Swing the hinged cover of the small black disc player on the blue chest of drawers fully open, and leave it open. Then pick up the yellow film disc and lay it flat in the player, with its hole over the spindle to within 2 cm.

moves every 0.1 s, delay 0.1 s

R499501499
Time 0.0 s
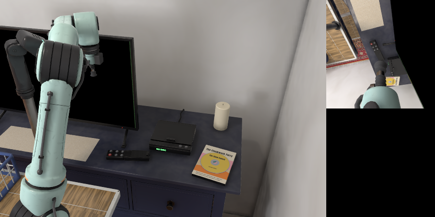C534 R433637508500600500522500597040e438583414

R502503496
R508507490
R517514483
R527521475
R534524473
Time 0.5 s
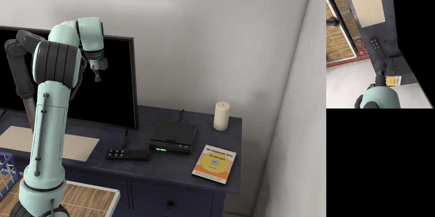C534 R439642502500600500522500597040e438581410

R537526474
R538528478
R539528481
R540529485
R541530489
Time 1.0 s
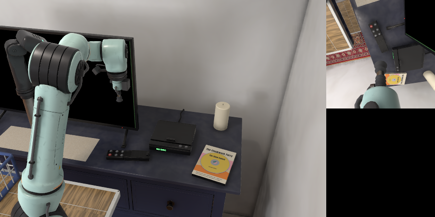C534 R460656490500600500522500597040e440579403

R542529493
R543529495
R541530500
R541531504e531516511
R539532508
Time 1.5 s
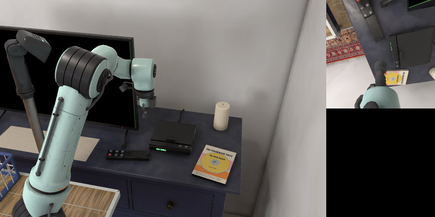C534 R484673488500600500522500597040e452584407

R537533513
R532534520
R529534524
R524532528
R518528530
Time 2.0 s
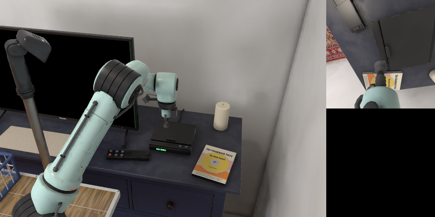C534 R504691498499600500522501597040e470599419

R511522525
R505514517
R501507509
hold
hold
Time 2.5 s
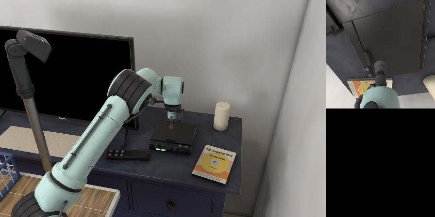C534 R509700508500600500522500597040e476611429

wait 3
R498500499
hold
R498500499
hold
hold
R499507498
R500515498500500500460e505504500
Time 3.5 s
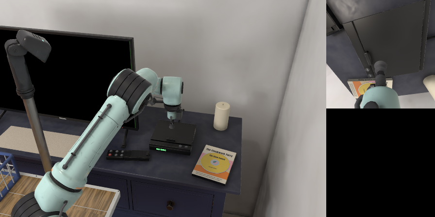C534 R508700508500600500522500597040e476610429

R500520498e506506501
R500521498e504506502
R499517499e502505503
R499514499e502503502
R499509499
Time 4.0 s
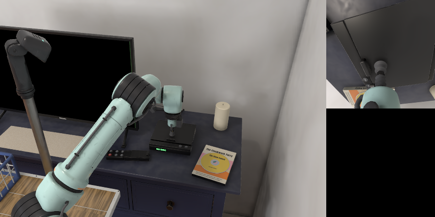C534 R509710508500600500522500597000e479614431

R499506499
hold
hold
R499495500495500501500
R499489500489500502500
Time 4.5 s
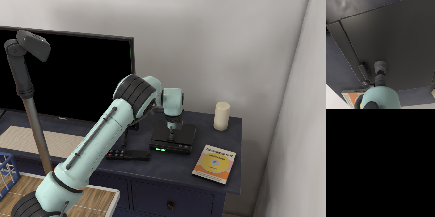C534 R509712508500600500522500597000e479615432

R499485502485500503500
R499485503484500504500
R500486503485500503500
R500489503488500503530
R500494502493500502500
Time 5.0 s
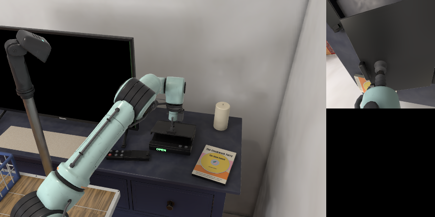C534 R509705509494596472521529593000e478623440

R499498500498500500500
hold
hold
hold
R499495500503500499500
R499490499507500498500
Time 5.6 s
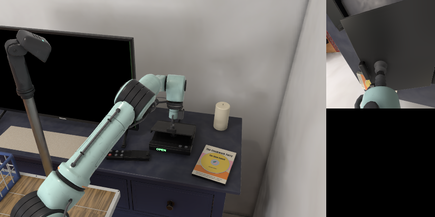C534 R509704509493595468521533592040e478625443

R498484494512500497500
R496482487515500497500
R494485480517500496500
R493491476518500496500e492460457
R493500475518500496500
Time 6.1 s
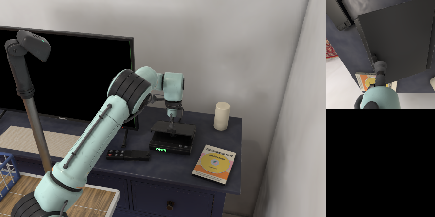C534 R508696504498600491522509597040e475609429

R494509477518500496500
R495517483518500496500
R498523490518500496500
R500523501518500496500
R501519511517500496500
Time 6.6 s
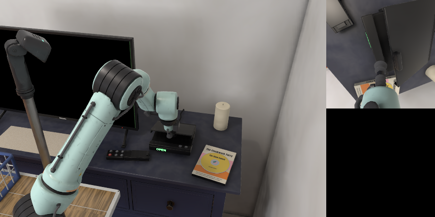C534 R506702494506597525521474594040e471597414

R502510518516500496500
R503499520515500497500
R503486515
R502476512
R502470514
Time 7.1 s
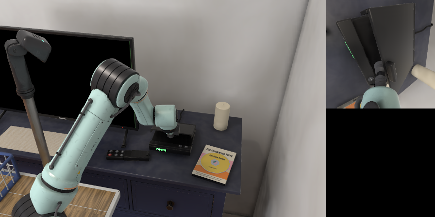C534 R508704502511586549520450584040e469597417

R503468519499500500500
R504469524498500500500e506502495
R505472528498500500500
R506477530498500500500
R505482531498500500500
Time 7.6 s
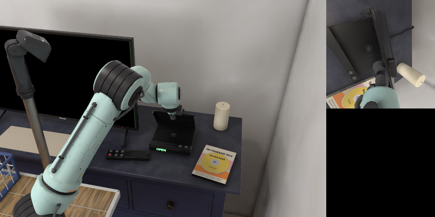C534 R510688513511588547520452585040e472598415

R505488528
R504492526499500500500
R504496521
R503498516
R501499510500500500500
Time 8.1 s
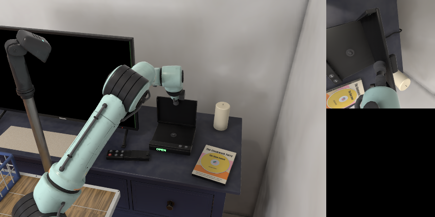C534 R514681529510589545520454587040e475605424

R499500506
R499500502
hold
hold
R499502491499500500500
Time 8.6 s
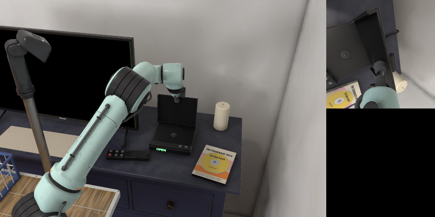C534 R514681532510589544520454587040e475608427

R500504481497500501500
R503506469495500501500e504491482
R506509459493500501500
R512512455492500502500
R517514456492500502500
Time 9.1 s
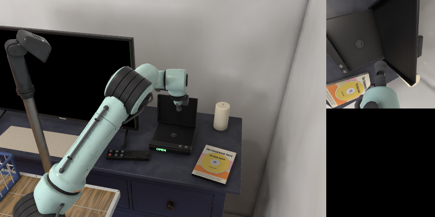C534 R517684517509593536521463590040e476604420

R521515458492500502500
R524515460492500502500
R526516462491500502500
R528517463491500502500e516508487
R528517463492500502500e517509487
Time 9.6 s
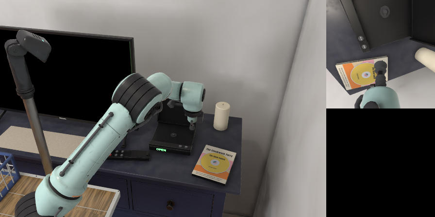C534 R530693494505598521522478595040e483604411

R528517463492500502500e515509489
R527519464492500501500e514510491
R525522465492500501500
R521523469493500501500
R516523474493500501500
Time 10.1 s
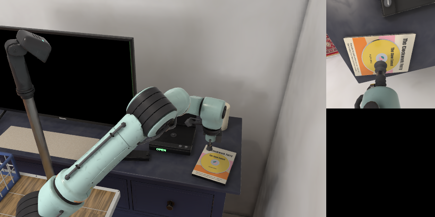C534 R546704474501600507522493597040e492611406

R510518482495500501500
R505512490497500501500
R502506495
hold
hold
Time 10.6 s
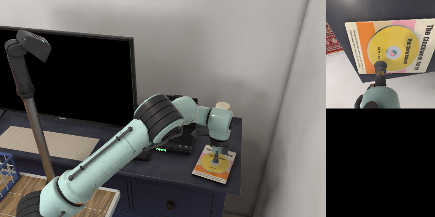C534 R551711467500600500522500598040e496616405

hold
hold
hold
R499500501
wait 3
R498508500500500499460
R498516501
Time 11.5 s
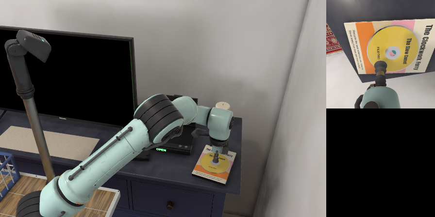C534 R551711468500600500522500597040e496616405

R498518501500500500500
R498516500
R499512500
R499508500
hold
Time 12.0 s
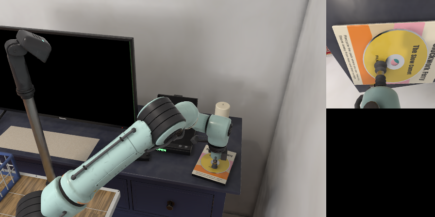C534 R550720468500600500522500597000e498620408

hold
hold
R499492500
R498482501
R493470505e491484493
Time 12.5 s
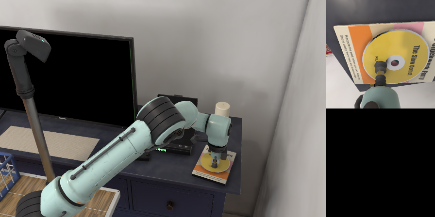C534 R550717468500600500522500597000e497619408

R486464510
R476470519
R466483527
R462493531
R461498532
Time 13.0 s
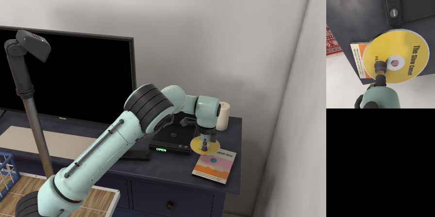C534 R538703478500600500522500597000e490611409

R460501532e487495516
R461501532
R462502532
R464504533
R471510533
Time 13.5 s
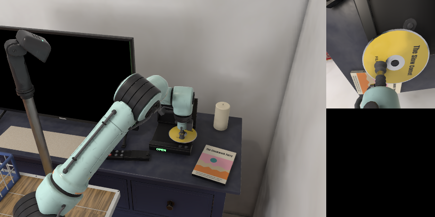C534 R517703496500600500522500597000e482609420

R479514530
R489514522
R496510513
R499506505
hold
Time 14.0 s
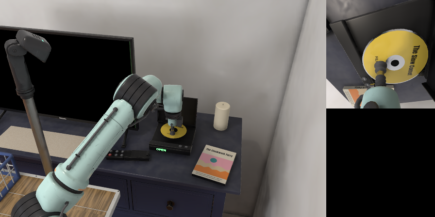C534 R509709508500600500522500597000e480615431

hold
R499500500
R499501500
R499505500
R500509500
R500510500
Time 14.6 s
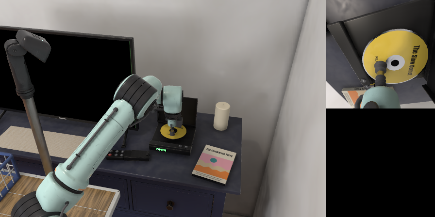C534 R509711509500600500522500597000e480616431

R500510500
R500508500
R499507500
R499505500e503501498
R500503500
